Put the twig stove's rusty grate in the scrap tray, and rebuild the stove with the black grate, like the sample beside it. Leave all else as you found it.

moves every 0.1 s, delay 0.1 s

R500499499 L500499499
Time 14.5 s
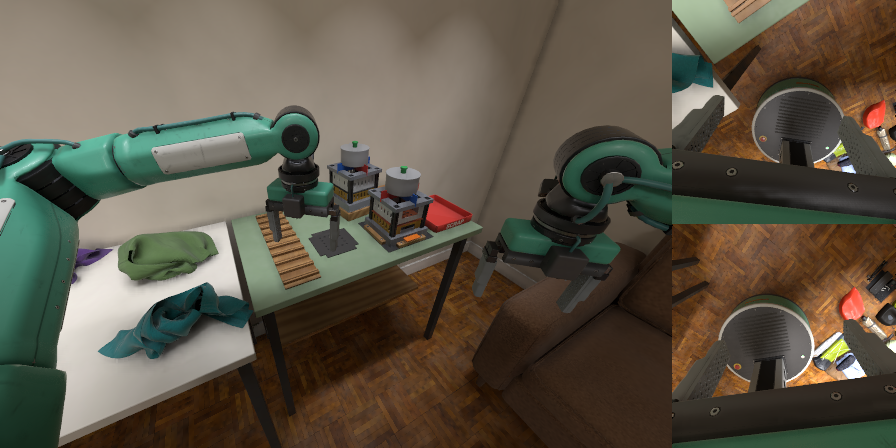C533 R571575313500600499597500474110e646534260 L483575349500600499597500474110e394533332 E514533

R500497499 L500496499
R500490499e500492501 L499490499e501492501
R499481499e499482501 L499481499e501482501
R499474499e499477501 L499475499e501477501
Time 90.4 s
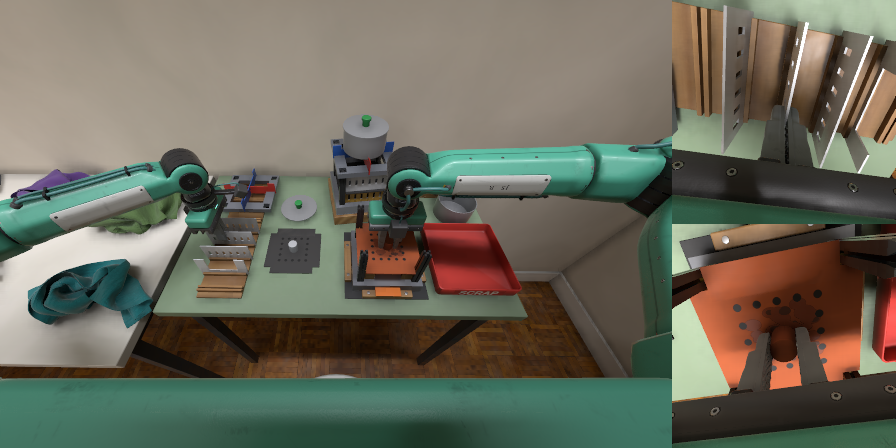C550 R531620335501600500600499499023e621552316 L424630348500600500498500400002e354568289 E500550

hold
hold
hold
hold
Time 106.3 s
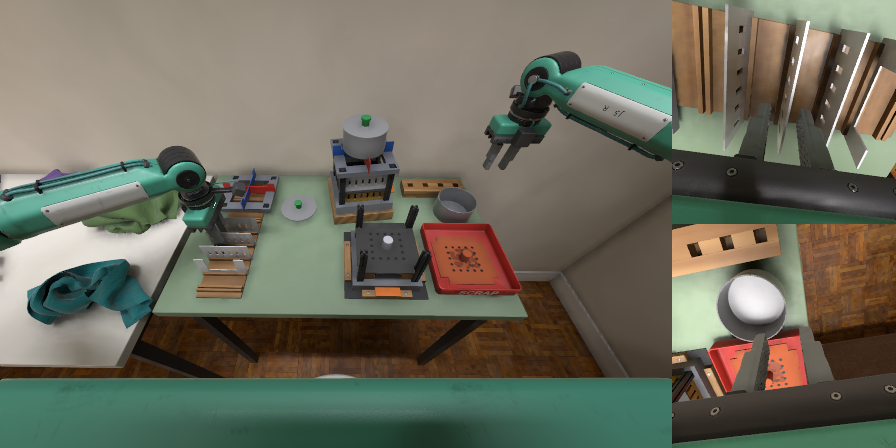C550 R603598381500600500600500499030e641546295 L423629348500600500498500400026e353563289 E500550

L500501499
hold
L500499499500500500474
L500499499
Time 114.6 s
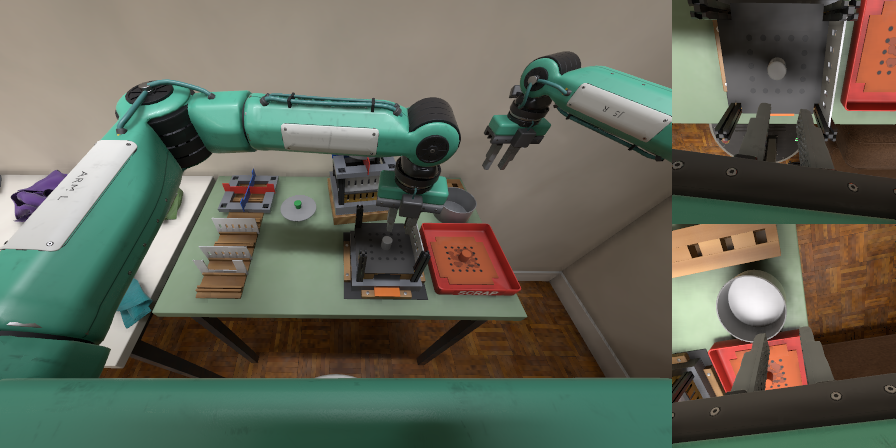C550 R603598381500600500600500499030e640546295 L528598329501600501598499478026e439543334 E500550

L445504497499519501500e449503495
L445503497499519501500
L445503498500519501500
L446503498500519500500
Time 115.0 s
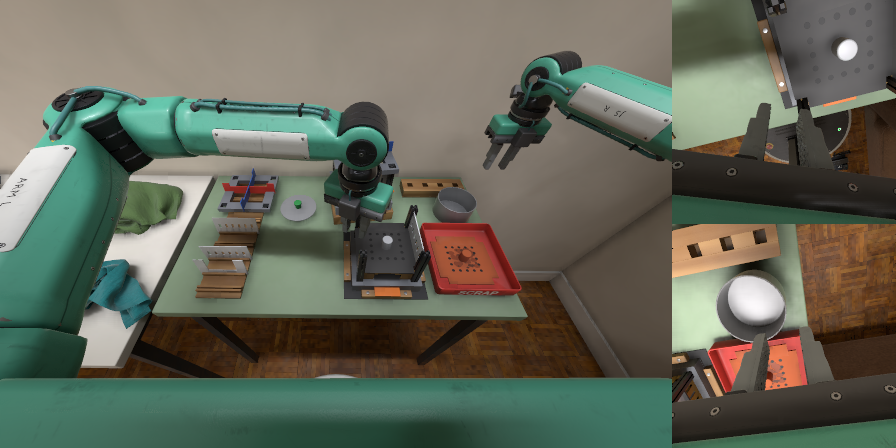C550 R603598381500600500600500499030e640546295 L505599328501600500587499451026e416544332 E500550

L446503498500519500500
L445503497500519501500
L444503497499519501500
L446503497499518501500e452502472
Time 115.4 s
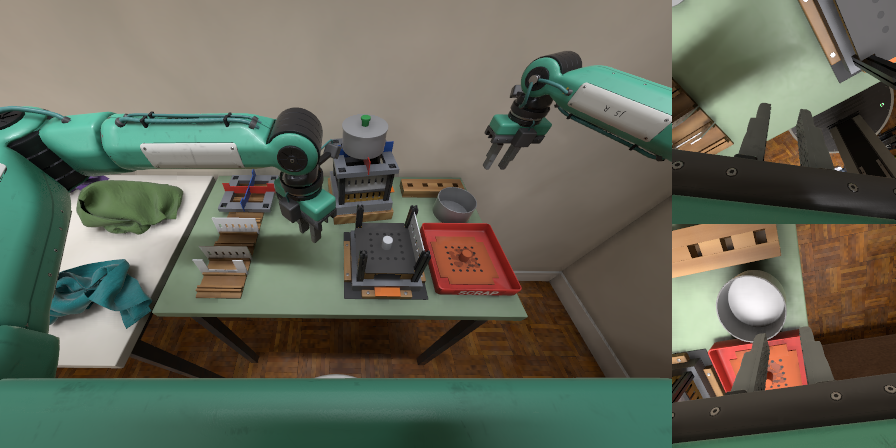C550 R603598381500600500600500499030e641546295 L483601328501600501570500429026e393547325 E500550

L445503498500519501500
L446503498500519500500
L446504497500519500500
R499499499 L446503497500519501500
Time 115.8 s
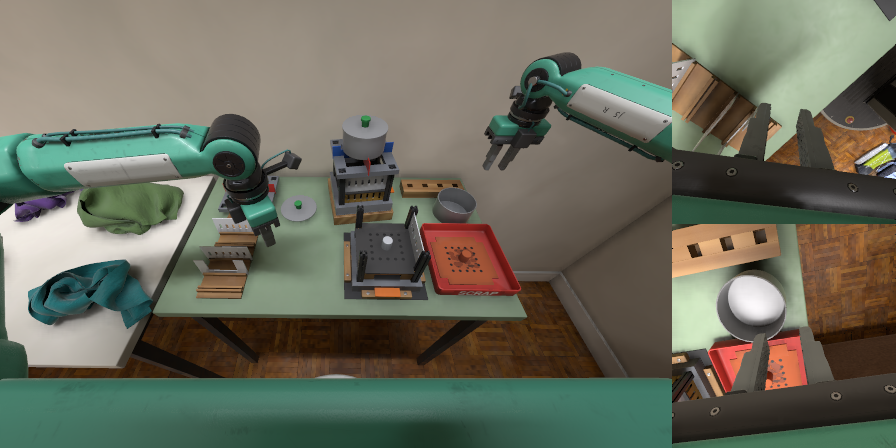C550 R603598381500600500600500499030e641546295 L460603327501600500548499412026e371550311 E500550

L446503497500519501500
L445503498500519501500
L445504498500519500500e469502452
L448508498500518500500e472503453
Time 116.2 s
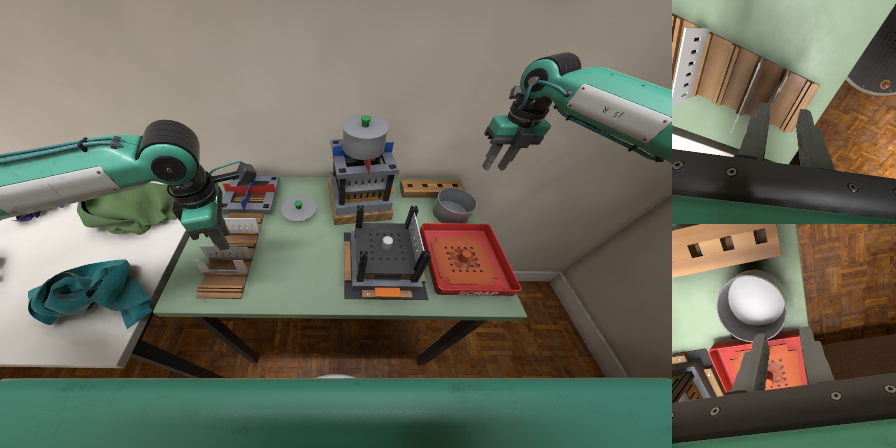C550 R603598381500600500600500499030e641546295 L437604326500600500522500402026e354552292 E500550

L452514498500517500500e478505457
L463524498500513501500e486506469
L477531499500508501500
L490528499500504501500
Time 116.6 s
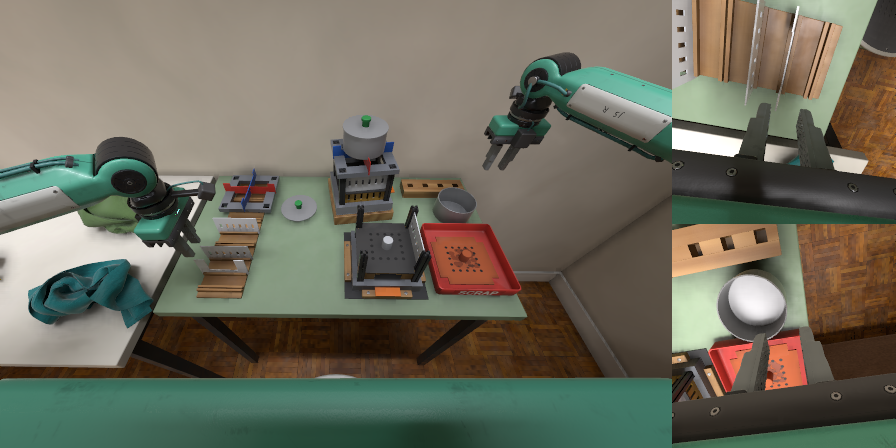C550 R603598381500600500600500499030e641546296 L419612326501600499500499400026e344554273 E500550

L497518499
L500508499
L501502499501500500500
hold
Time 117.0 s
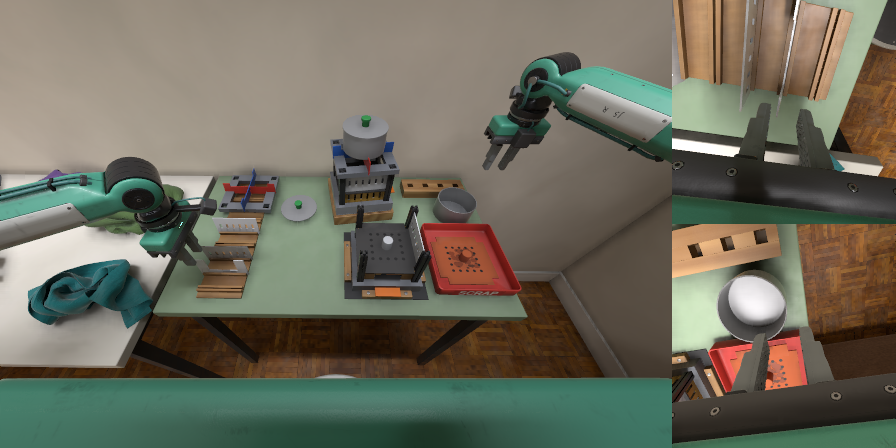C550 R603598381500600500600500499030e641546295 L417619326500600500498500400026e343556271 E500550

hold
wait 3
L501499500
hold
L501499499
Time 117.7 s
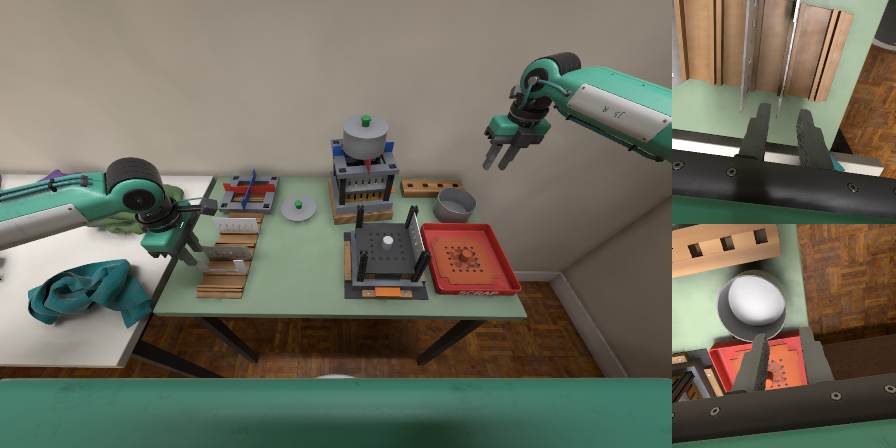C550 R603598381500600500600500499030e641546295 L418619326500600500498500400026e343556271 E500550

hold
hold
L500507499
L500515499
L500520499
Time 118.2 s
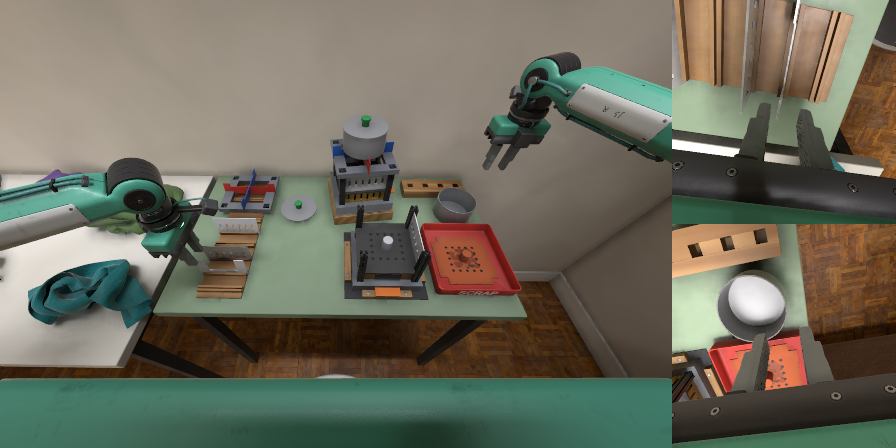C550 R603598381500600500600500499030e641546295 L418620326500600500498500400026e343557272 E500550

L500521499
L499519499
L500514499
L500507499
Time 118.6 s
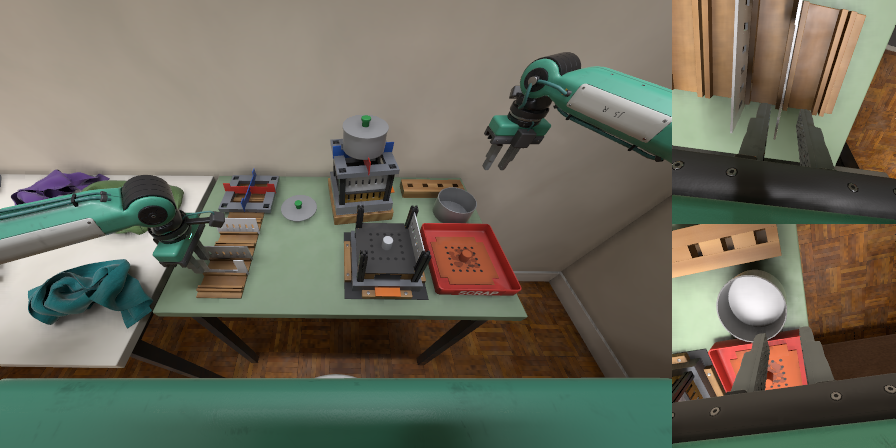C550 R603598381500600500600500499030e641546295 L418629326500600500498500400026e344559272 E500550

L500502499
hold
L500499499500500500474
hold
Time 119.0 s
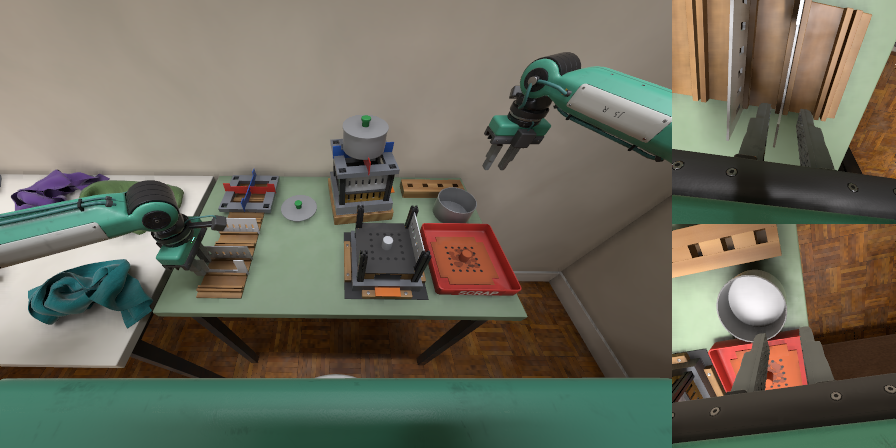C550 R603598381500600500600500499030e641546295 L418631326500600500498500400026e344560272 E500550

hold
hold
hold
L500499499
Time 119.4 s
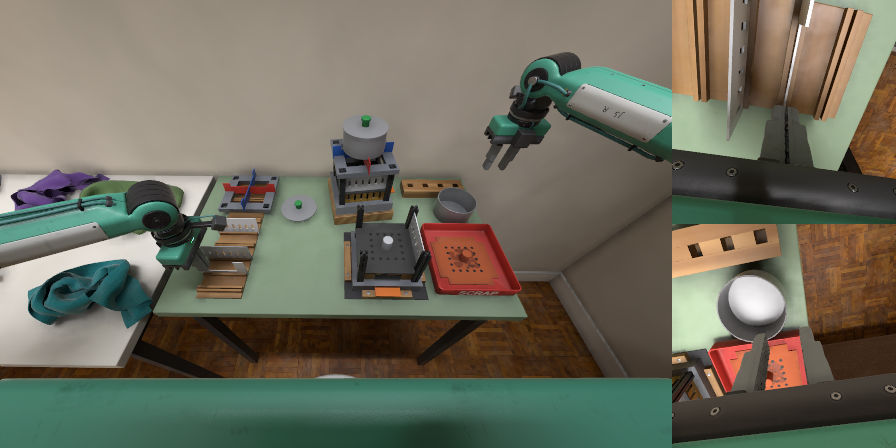C550 R603598381500600500600500499030e641546295 L418631326500600500498500400001e344560272 E500550

hold
hold
hold
hold
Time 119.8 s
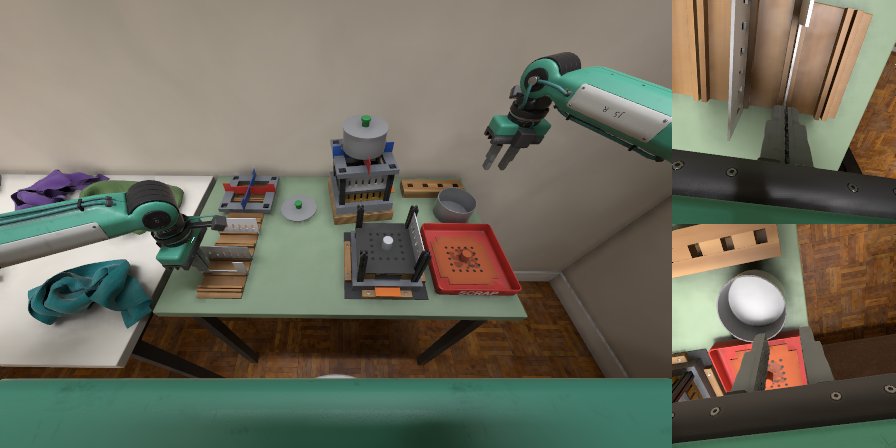C550 R603598381500600500600500499030e641546295 L418631326500600500498500400001e344560272 E500550

hold
L500493499
L500485499
L502472499
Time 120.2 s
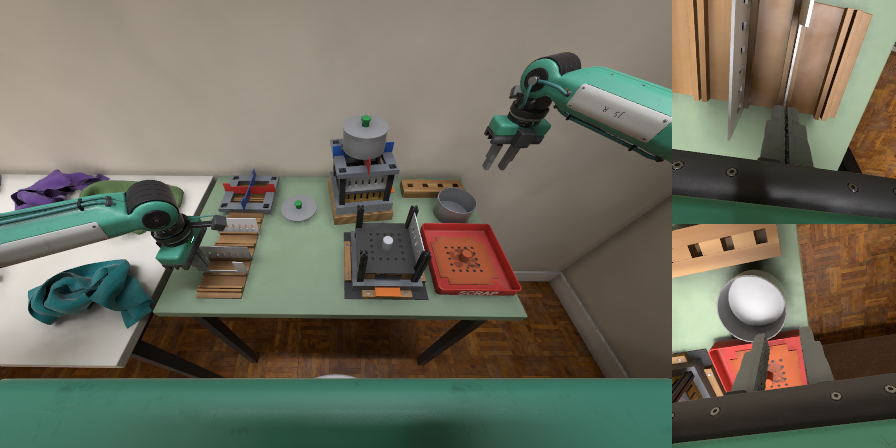C550 R603598381500600500600500499030e641546295 L418631326500600500498500400001e344560272 E500550

L505462499
L513455498
L523455497e508486521
L535461497e515486532
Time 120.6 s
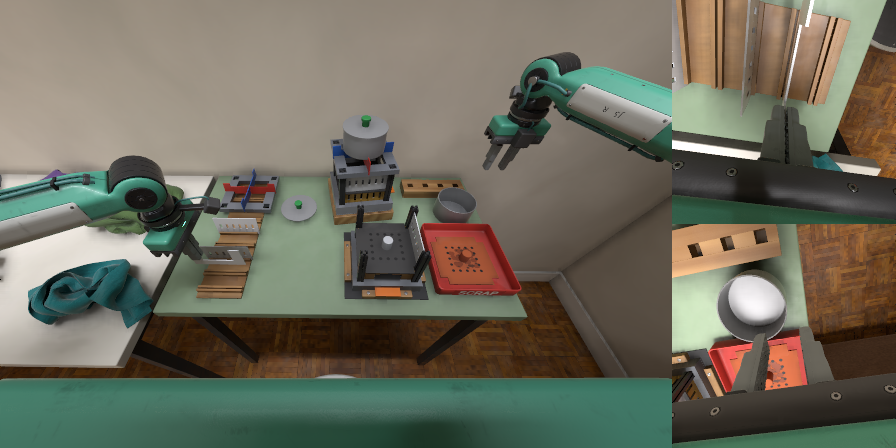C550 R603598381500600500600500499030e641546296 L420616326500600500498500400001e344556273 E500550

L545469496e520488541
L551478495e528491548
L553484495e532491549
L554487495
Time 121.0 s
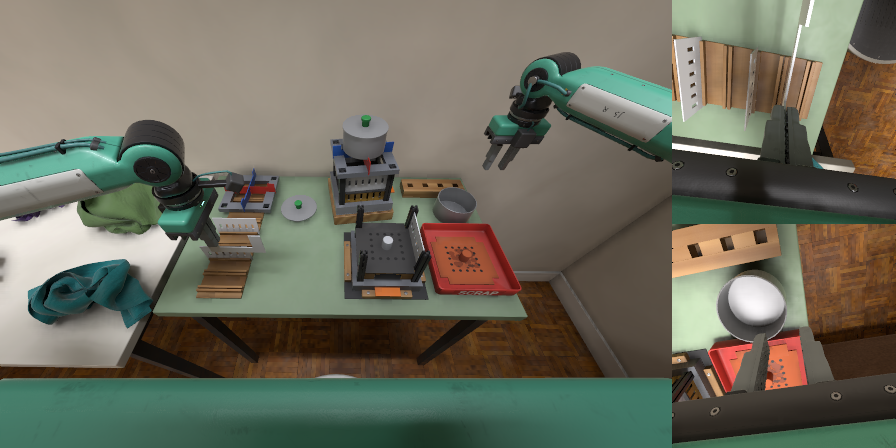C550 R603598381500600500600500499030e641546295 L438603324500600500498500400001e352551289 E500550

L553487495
L554486495
L554487495e547489541
L554487495500500499500e549488537
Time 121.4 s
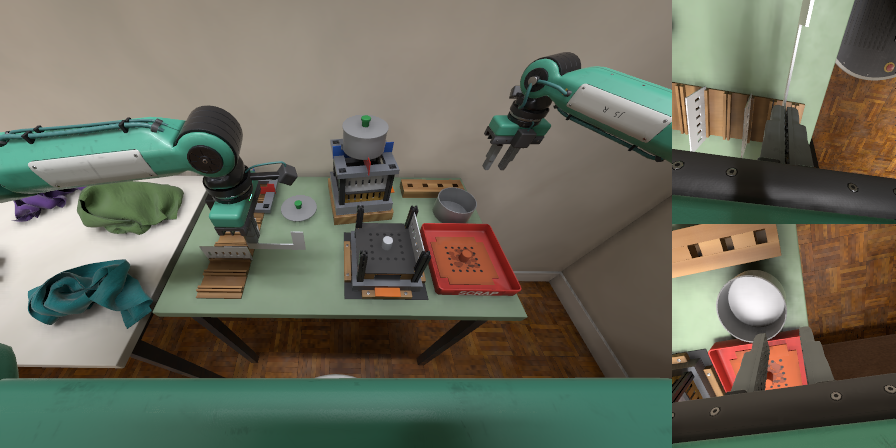C550 R603598381500600500600500499030e641546295 L460597323500600500498500400001e370547309 E500550

L553487495e550490533
L552487495e552491529
L553486495e554490526
L552487495e553490521
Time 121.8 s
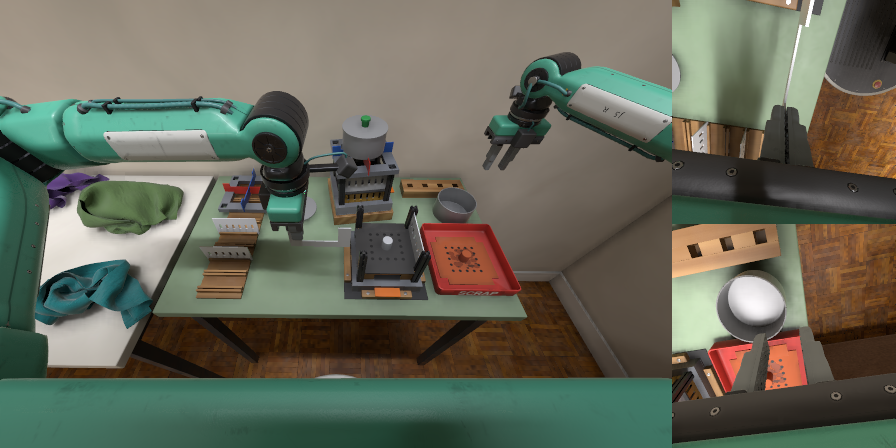C550 R603598381500600500600500499030e641546295 L483592321500600500498500400001e392542324 E500550

L553487495e553488517
L551488495
L548489495
L537501496
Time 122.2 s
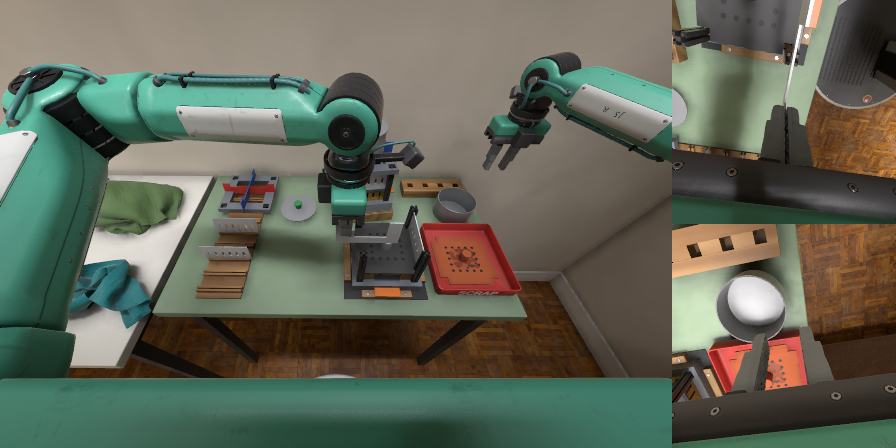C550 R603598381500600500600500499030e641546295 L503587320500600500498500400001e415536331 E500550

L526512497
L513517498
L504515499
L499508499
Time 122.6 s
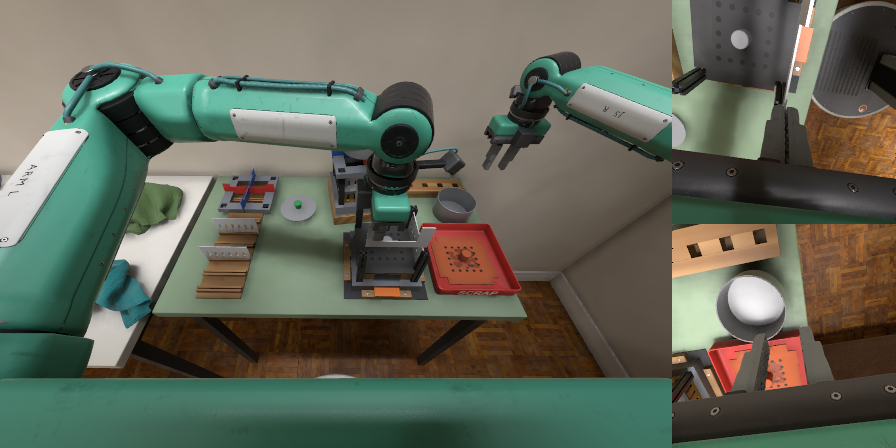C550 R603598381500600500600500499030e640546295 L518590318500600499498499400001e427538333 E500550

hold
L499499499
hold
hold
hold
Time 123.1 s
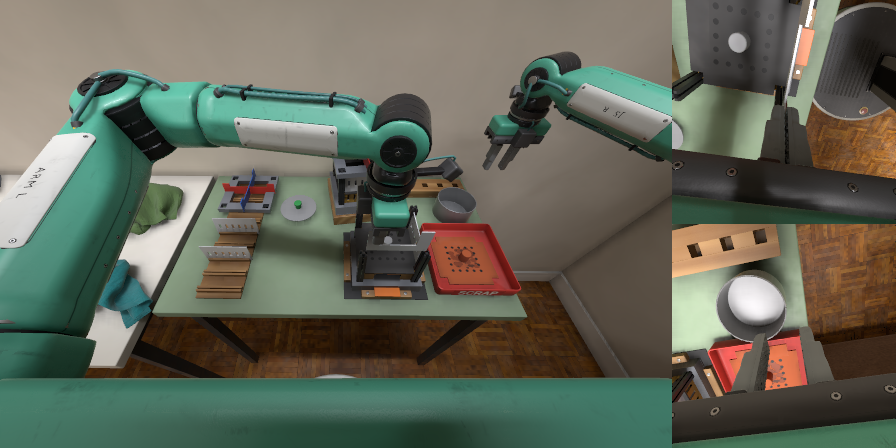C550 R603598381500600500600500499030e640546295 L518592319501600499498499400001e427539334 E500550

L498500499
hold
L498499499
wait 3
L500500499500500499500
L500501499
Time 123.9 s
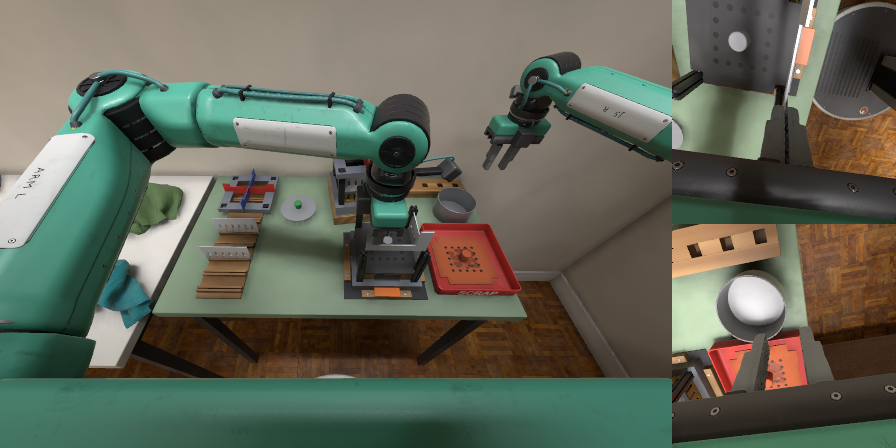C550 R603598381500600500600500499030e640546295 L518592319501600499498499400001e427539334 E500550

L500502500
L499503499
L499504499
L499505499
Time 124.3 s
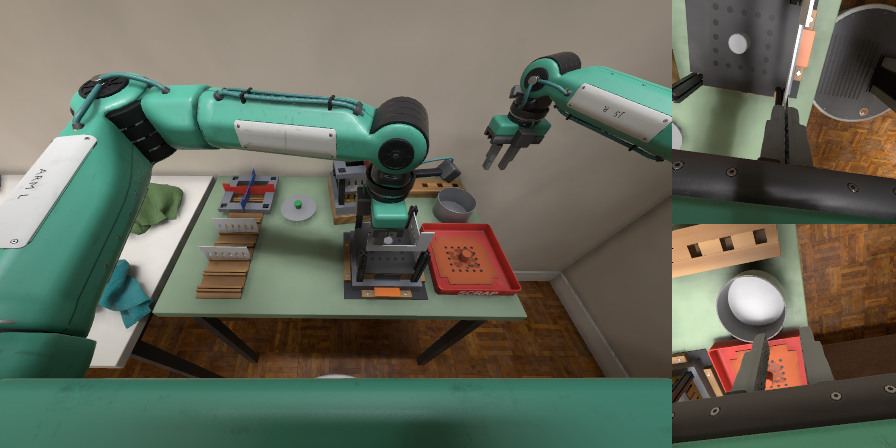C550 R603598381500600500600500499030e640546295 L518593319501600499498499400001e427540334 E500550

L499508499
L499509499
L499506499
hold
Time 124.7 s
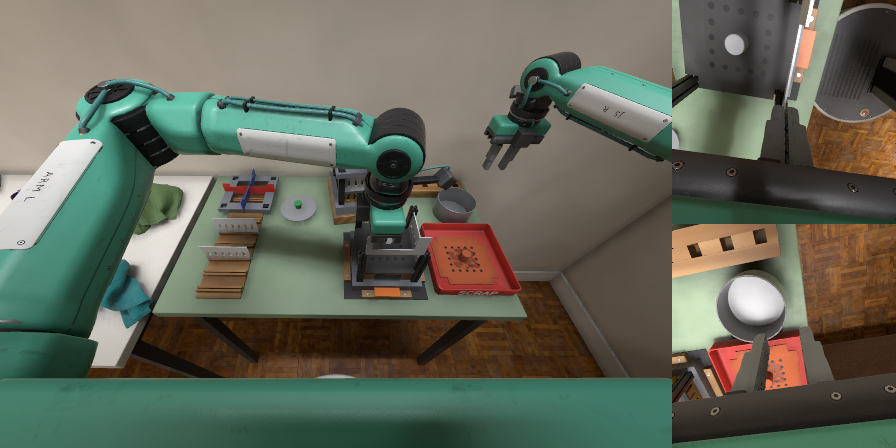C550 R603598381500600500600500499030e640546295 L518597319501600499498499400001e427542334 E500550

hold
hold
L499506499
L499513499
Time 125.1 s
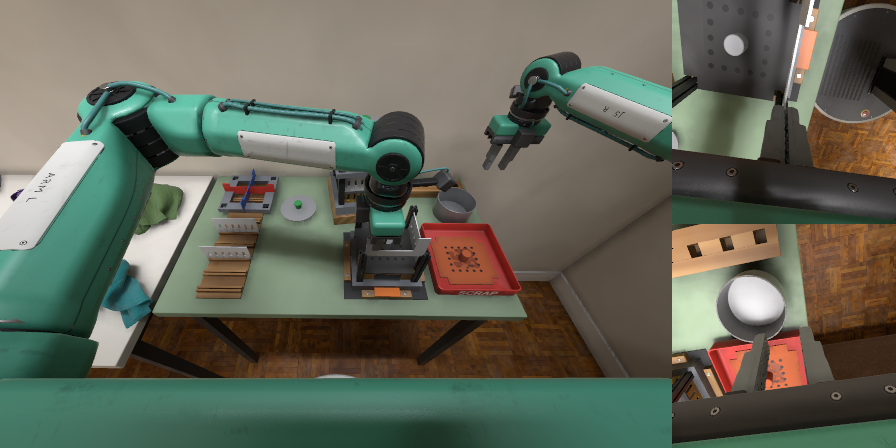C550 R603598381500600500600500499030e640546295 L518598319502600499498499400001e427543334 E500550

L499520499e500510501
L499524499e500511501
L499524499
L499521499
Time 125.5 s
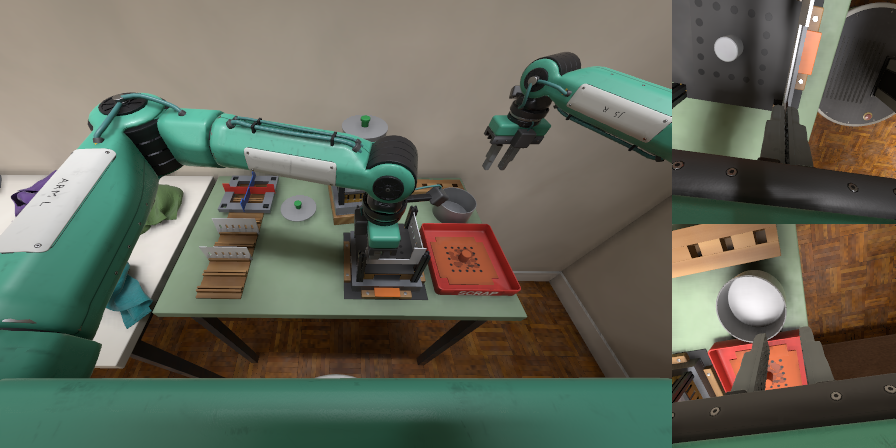C550 R603598381500600500600500499030e640546295 L518606319501600499498499400001e427547334 E500550

L499515500
L499508500500500500525
L499503499
hold
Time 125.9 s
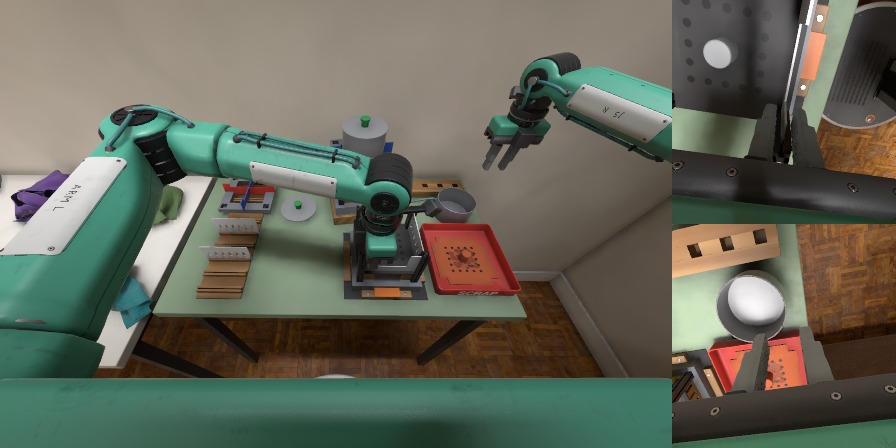C550 R603598381500600500600500499030e640546295 L518613319501600499498499400025e427551335 E500550

hold
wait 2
L499490499
L499478499
L498464499
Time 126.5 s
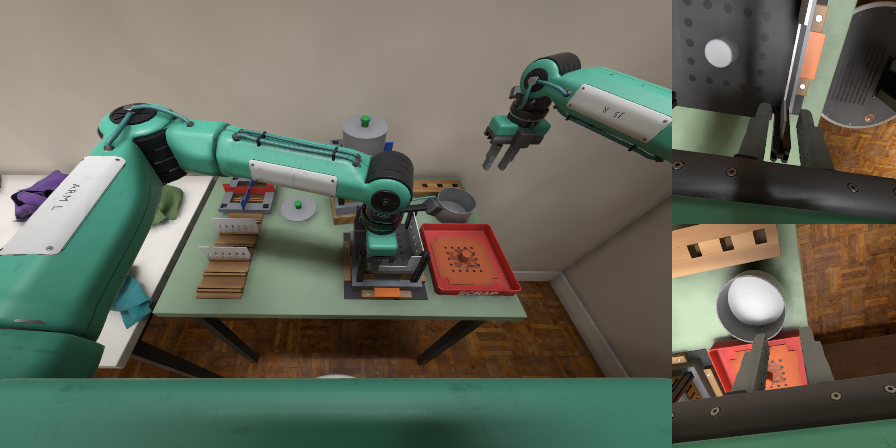C550 R603598381500600500600500499030e640546295 L518610319501600499498499400026e427550334 E500550

L495458500
L485465504
L474479509
L461493515e460496492
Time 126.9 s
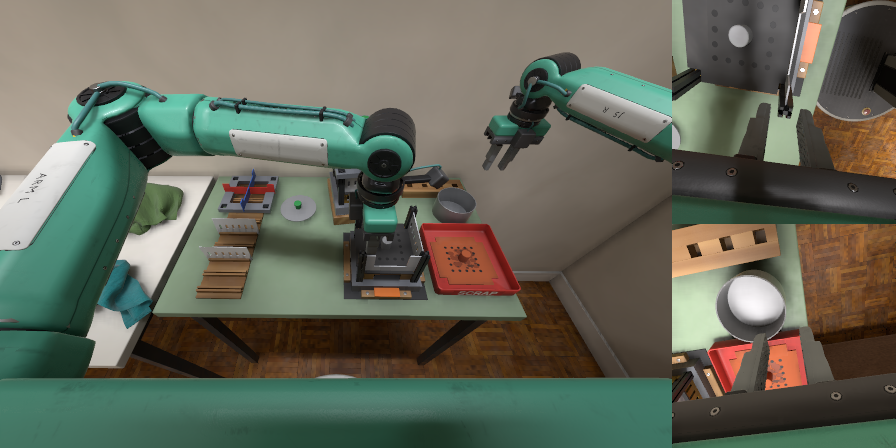C550 R603598381500600500600500499030e640546295 L514596320501600499498499400026e424543334 E500550

L452502519
L449506520
L450507520
L449507520
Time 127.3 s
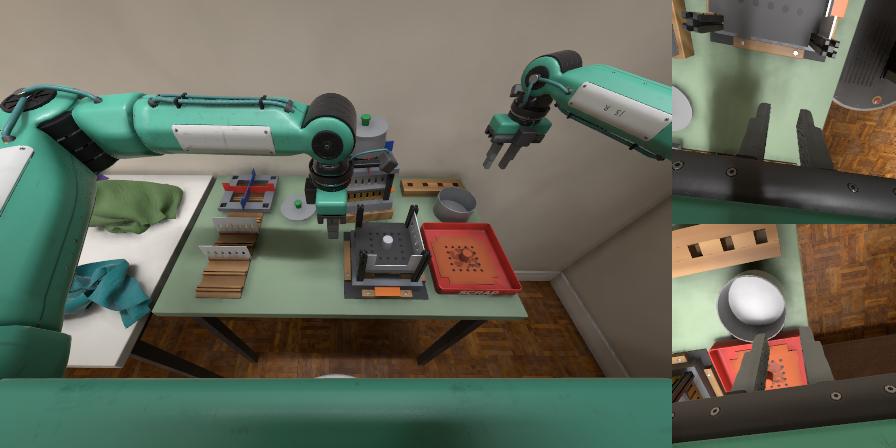C550 R603597381500600500600500499030e641546295 L495596329502600499498499400026e405542329 E500550

L449507520
L448507520e457504477
L448507520
L449506520
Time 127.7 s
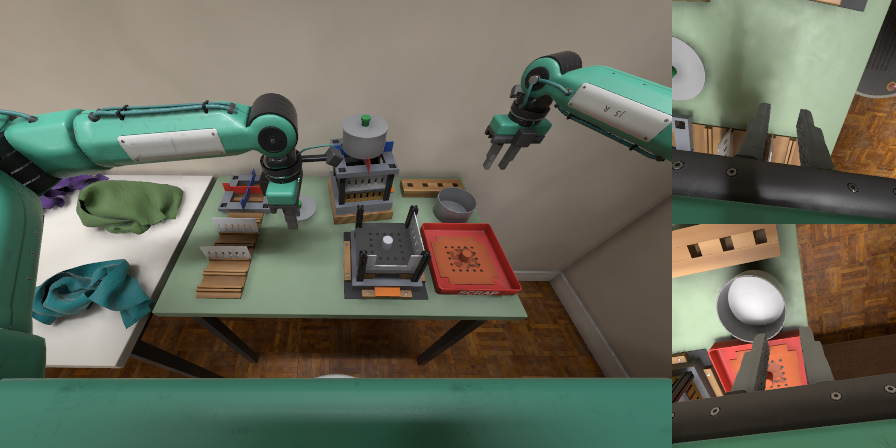C550 R603598381500600500600500499030e641546295 L473600337501600499498499400026e385546320 E500550

L450507520501500501500
L449506520
L449506520
L448506520e475502475
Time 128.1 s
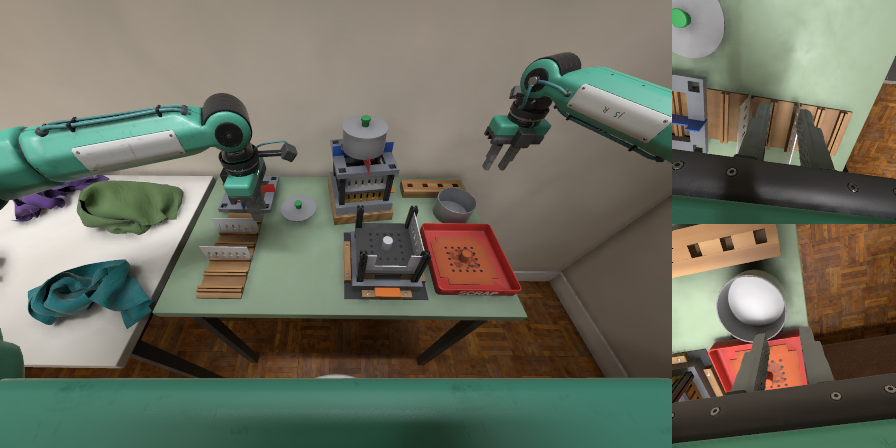C550 R603598381500600500600500499030e641546295 L452603346501600500498500400026e370549309 E500550

L449507520
L451511519
L455517518
L466526514
